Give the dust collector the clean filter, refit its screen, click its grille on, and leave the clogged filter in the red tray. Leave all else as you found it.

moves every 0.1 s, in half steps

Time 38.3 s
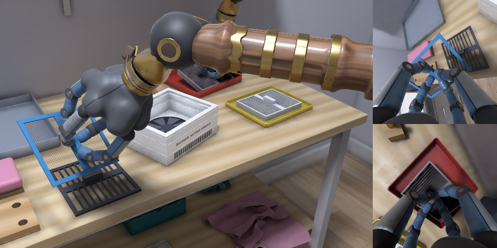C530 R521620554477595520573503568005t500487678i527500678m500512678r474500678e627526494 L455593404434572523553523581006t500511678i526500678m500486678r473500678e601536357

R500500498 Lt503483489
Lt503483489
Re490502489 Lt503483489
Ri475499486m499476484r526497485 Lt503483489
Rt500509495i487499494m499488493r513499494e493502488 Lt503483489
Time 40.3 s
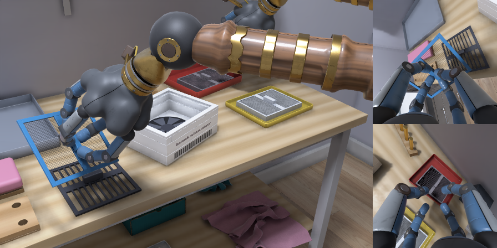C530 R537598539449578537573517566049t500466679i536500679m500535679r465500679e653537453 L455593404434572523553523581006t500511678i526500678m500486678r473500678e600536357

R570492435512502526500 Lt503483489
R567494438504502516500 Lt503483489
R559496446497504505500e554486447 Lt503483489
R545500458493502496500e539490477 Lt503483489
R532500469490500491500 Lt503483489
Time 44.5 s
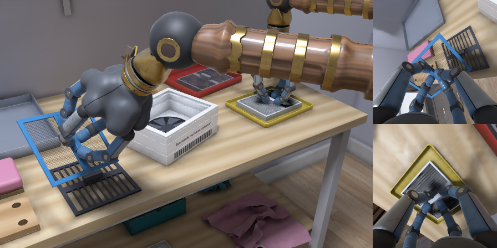C530 R565623513500600500580500560014t500485680i529500679m500519679r471501679e651537457 L454593404434572523553523581006t500512678i527500678m500486678r473501678e600536357

Rt500500499m500494500 Lt503483489
Rm500495500 Lt503483489
Rm500497500 Lt503483489
Rt500509496i489500495m500490493r511500495 Lt503483490m502529480
Rt500516491i479500489m500480486r521500489 Lt503483490
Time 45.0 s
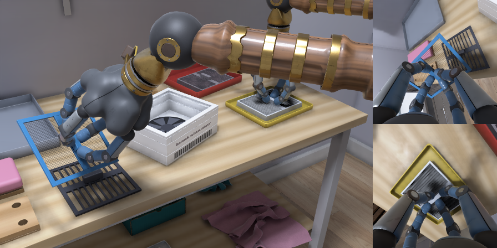C530 R565623513500600500580500560007t500487678i528500678m500514678r472500678e651537457 L455593404434572523553523581006t500512678i527500678m500487678r473501678e600536357

Rt500521488i472500484m500473480r528500484 Lt503483489
Lt503483489
Lt503483489
Rt500518489 Lt503483489i473499485
Lt503483489
Lt503483489
R502496499 Lt503483489
R502478499 Lt503483489
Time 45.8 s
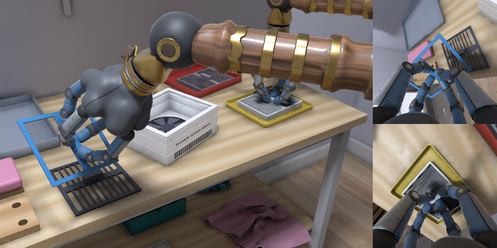C530 R565622513500600500580500560005t500488678i527500678m500513678r473501678e652537457 L454593404434572523553523581006t500512678i527500678m500486678r473501678e600536357

R500456498501500502500 Lt503483489
R489434493504498509500 Lt503483489
R479420485509496515500 Lt503483489
R464418472513494522500 Lt503483489
R446422462514494528500 Lt503483489
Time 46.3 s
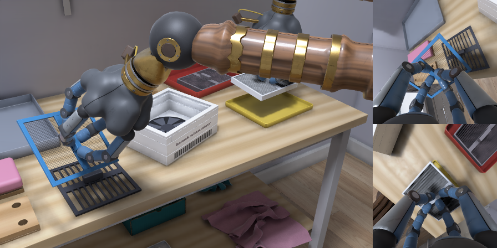C530 R558603509486599508578506562005t500488678i527500678m500513678r473501678e656537451 L455593404434572523553523581006t500512678i527500678m500486678r473501678e600536357

R437430456513492530500i473501485m499474482 Lt503483489
R431436454513492532500 Lt503483489
R427440453510492533500 Lt503483489
R425446453509492531500 Lt503483489
R421456452506492526500 Lt503483489
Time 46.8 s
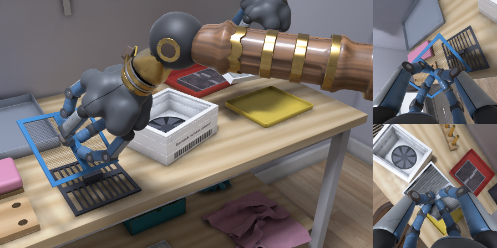C530 R537586496458590515569521569005t500489678i526501678m500514678r473501678e661536444 L455593404434572523553523581006t500512678i527500678m500486678r473501678e600536357

R418466449502490517500 Lt503483489
R415480450496490501500 Lt503483489r524499487
R415494452491490485500 Lt503483489
R420504456491492477500 Lt503483489
R428510459492492473500 Lt503483489
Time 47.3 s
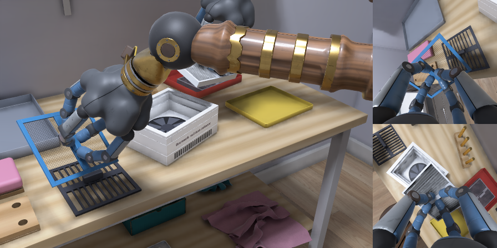C530 R514584483465593508565518573005t500489678i526501678m500514678r473501678e643536461 L454593404434572522553523581006t500512678i527500678m500486678r473500678e600536357

R432514458492492473500 Lt503483489
R432520460492494473500 Lt503483489
R432526460493494471500 Lt503483489
R437532464495492472500t500519488i474500485m500475483r527500485 Lt503483489
R446540470494494474500 Lt503483489
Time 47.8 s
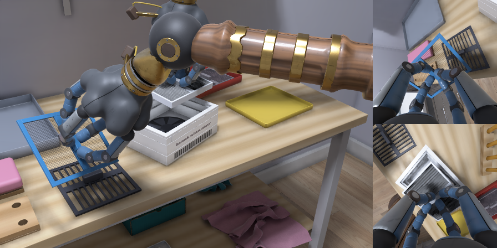C530 R496593472492600502564504577005t500489678i526501678m500514678r473501678e609524477 L454593404434572522553523581006t500512678i527500678m500486678r473500678e601536357

R464544479495496480500 Lt503483489
R482542489497498489500 Lt503483489
R497526497499498496500 Lt503483489
Lt503483489
R504498501 Lt503483489
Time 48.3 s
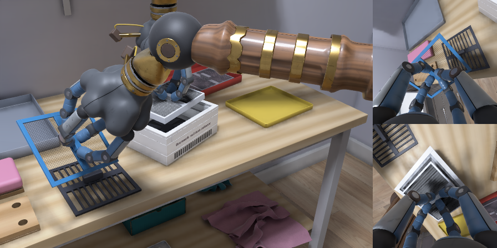C530 R492600469501600501563499578005t500489678i526501678m500514678r473501678e595515476 L454593404434572523553523581006t500512678i527500678m500486678r473500678e601536357

Lt503483489
Lt503483489
Lt504483489
R502506500499500504500 Lt504483489
R502524499497500512500e517510506 Lt504483489
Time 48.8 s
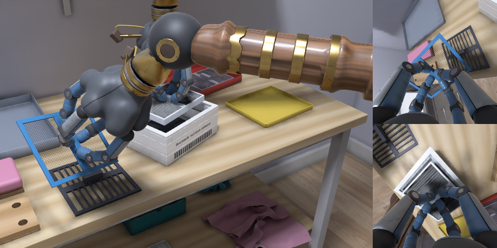C530 R491602469498600500563501578005t500489678i526501678m500514678r473501678e595516476 L454593404434572523553523581006t500512678i527500678m500486678r473500678e601536357

R502536499496500516500e524516504 Lt504483489
R502538500497500514500r527501485 Lt504483489
R504530499498500510500 Lt504483489m502528480
R512514501 Lt504483489
R518504502 Lt504483489
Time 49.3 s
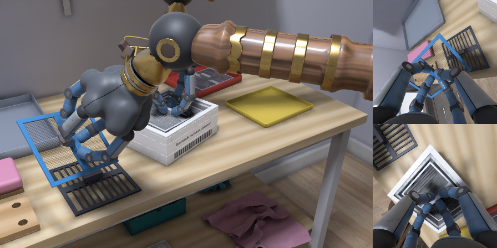C530 R492610469490599498562508578005t500489677i526501678m500514678r473502678e601520476 L454593404434572523553523581006t500512678i527500678m500486678r473500678e601536357

R512500501 Lt504483489
R504504499501500496500 Lt504483489
R500514500500500492500 Lt504483489
R498520501500500490500 Lt504483489
R498522501500500492500 Lt504483489
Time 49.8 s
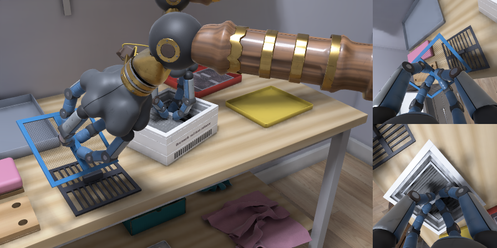C530 R492614469496600498563504578005t500489677i526501678m500514678r473502678e597517476 L454593404434572523553523581006t500512678i527500678m500486678r473500678e601536357

R498520500499500494500 Lt504483489
R500518500 Lt504483489
R498512501 Lt504483489
R502506500500500500500 Lt504483489
Rm500476484 Lt504483489
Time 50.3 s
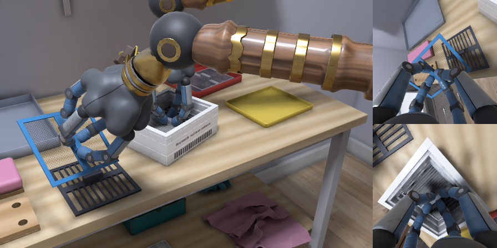C530 R492617469498600498563503578005t500489677i526501677m500514678r473502678e592514475 L455593404434572523553523581006t500512678i527500678m500486678r473500678e601536357

Lt504483489
Lt504483489r524500486
Rt500511493i483500492m500484491r517500492 Lt504483489
R502502500t500502499i497500499m500497499r503500499 Lt504483489
Rt500499500i501500500m500501500r499500500 Lt504483489r524500487
Rt500498500i501500500m500501500r499500500 Lt504483489
R502502500t500498500i502500500m500502500r499500500 Lt504483489
Rt500498500i502500500m500503500r498500500 Lt504483489
R502490499500500500500t500488500i508499500m500512500r492499500 Lt504483489
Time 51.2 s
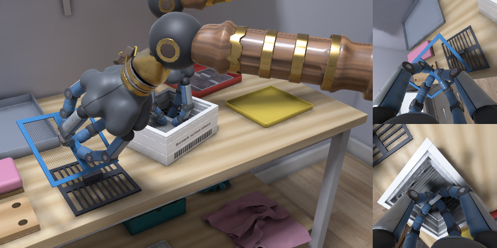C530 R492617469498600498563502578012t500485678i530501678m500517678r470502678e592514475 L454593404434572523553523581006t500512678i527500678m500486678r473501678e601536357

R502470499t500481500i514499500m501521500r484499500 Lt504483489
R504448501501500502500t500483501i512499501m500517501r487498501 L507496506t504483489
R511430505500500508500t500490501i506499501m500509501r494499501 L516492520502502499500t504483489
R522424510501500513500i500500501r501499501 L526488537505502497500t504483489
R538436522503500519500i498500500r504500500 L533484549507504498500t504483489
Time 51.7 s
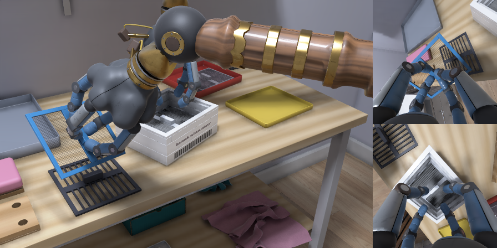C530 R494601471490600499562507578049t500466679i541500679m500535679r458500679e602520477 L458591410436572525555520581006t500512678i527500678m500486678r473501678e602536357

R551452529506500526500i496500500r505500500 L536482556509504496500t504483489
R561464536505500528500i496500500r505500500 L538482563508504492500t504483489
R567472539507500529500i495500500r504500500 L540482570506504485500t504483489
R570478542509502529500r504500500 L541486574503504478500t504483489
R570484542511502530500 L540492572498504475500t504483489
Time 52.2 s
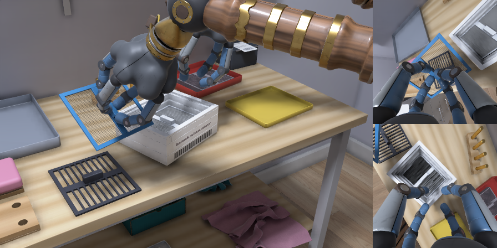C530 R510592482463593505559519578049t500466679i535500679m500535679r464500679e635534466 L469588429447579531559508580006t500512678i527500678m500486678r473501678e600536358

R570486542514502528500 L537494567495504472500t504483489r524499487
R573488545516502529500 L537498569491504469500t504483489
R579492546518502529500 L539500574489504468500t504483489
R586494552518504525500 L543504577485502468500t504483489
R591494556519506521500 L544506581483502469500t504483489
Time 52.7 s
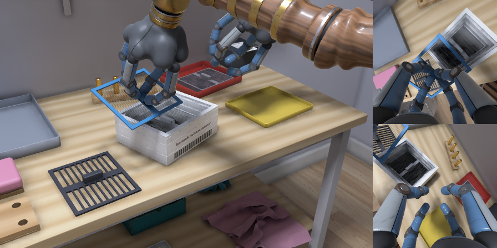C530 R530588496442579517555523580049t500466679i535500679m500535679r466500679e664536442 L480589449472593523562499578006t500512678i527500678m500486678r473500678e582537364

R594496560519506513500e571484437 L543512583481502469500t504483489
R594498560518506502500 L543522583479502470500t504483489
R587498557515506498500 L539532576478502472500t504483489
R580498551514506495500 L532540562479500476500t504483489
R568500542512506495500 L523542541484500482500t504483489
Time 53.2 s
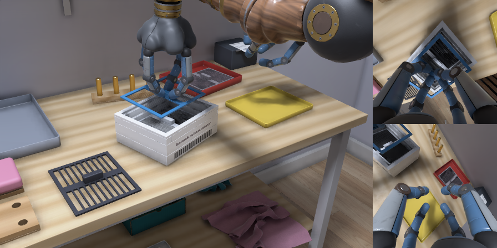C530 R554588512442575531558512580049t500466679i535500679m500535679r466500679e678532429 L491598468495600504562500578006t500512678i527500678m500486678r473500678e557532379

R554500532509504496500 L513542522489500487500t504483489
R533498518507504498500 L506528508t504483489
R513498507 L502510500500500498500t504483489
Lt504483489
Lt504483489
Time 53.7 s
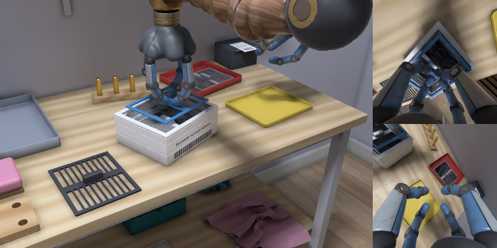C530 R559588515444575535560508579049t500466679i535500679m500535679r466500679e681531426 L493603470500600500562500578006t500512678i527500678m500486678r473500678e552530384

Lt504483489
Lt504483489
Lt504483489
L500498498t504483489
Lt504483489
Lt504483489r523500487
Lt504483489
Lt504483489
L502502499t504483489
R502498499 L502508500506500501500t504483489
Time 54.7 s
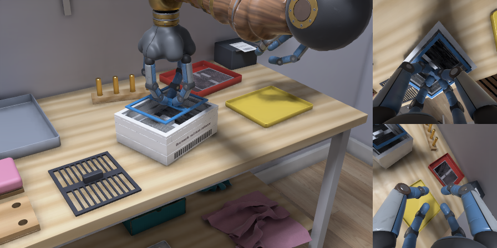C530 R559588515444575535560508579049t500466679i535500679m500535679r466500679e681531426 L492604470500600500562500578006t500512678i527500678m500486678r473500678e552530384

L500514502512500501500t504483489
L500516500512500501500t504483489
L503516497t504483489
L503510488t504483489
L502502484501500502500t504483489
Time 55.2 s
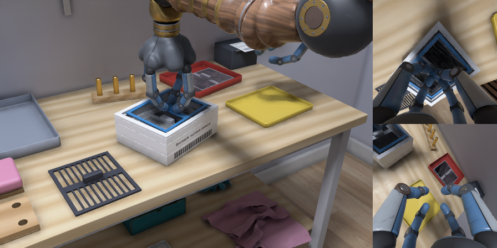C530 R559588515444575535560508579049t500466679i535500679m500535679r466500679e681531426 L492608470499600507562495578006t500512678i527500678m500486678r473500678e555531381

L503500488t504483489
L503504497498500500500t504483489i474499485
L502514499492500498500t504483489m501528480
L502520500488500497500t504483489i473499485e469488517
L501520502490500498500t504483489r523499488
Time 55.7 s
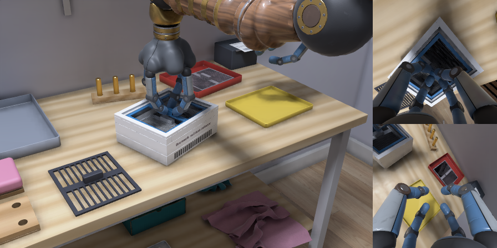C530 R559588515444575535560508579049t500466679i535500679m500535679r466500679e681531426 L492611469500600503562498578006t500512678i527500678m500487678r474501678e553530382

L501516504494500499500t504483489i472499484
L501508502t504483489
Lt504483489
Lt504483489
Lt504483489
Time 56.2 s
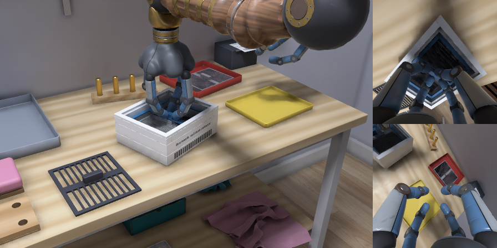C530 R559588515444575535560508579049t500466679i535500679m500535679r466500679e681531426 L492613469500600501562499578006t500512678i527500678m500487678r473500678e551529384

Lt504483489
Lt503484490i473499485m501527481r522500488
Lt502492496i487500494m501514492r511500495
L502498500t500501500i499500500m500501500r501500500
Li501500500m500499500r499500500
Lt500501500i501500500m500499500r499500500
L500498498t500501499i502500499m500498499r498500499
Lt500503499i503500499m500497499r497500499
